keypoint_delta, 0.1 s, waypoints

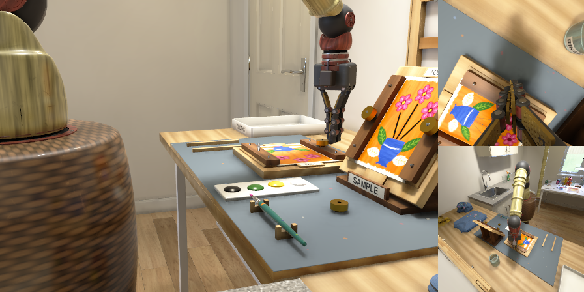R 283 198 1029, 1 100 1, 75 -1 -66, 0. Base. Camera 270, 0 21 98, 100 1 0

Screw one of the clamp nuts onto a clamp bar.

R483449474491501535564493499 B500500500
